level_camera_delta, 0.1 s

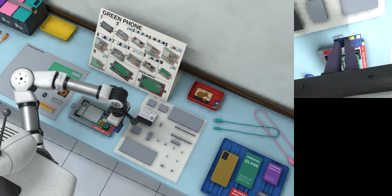R -58 1559 778, 0 100 -1, -46 -1 -89, 8. Base. Camera 1627, 3 86 50, 100 -4 0

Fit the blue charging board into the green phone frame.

R501501500500500500497 B496527500
